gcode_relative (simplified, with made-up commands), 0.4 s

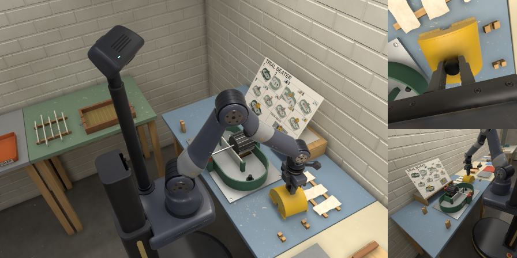R 468 -173 123, 0 -1 -100, -13 -99 1, 25. Base. Camera -169 -756 1212, 28 69 -67, 90 -44 -7

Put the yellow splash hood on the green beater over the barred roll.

G91 G1 X-0.7 Y45.3 Z81.4 A0.0 B0.0 C1.0 S0.3
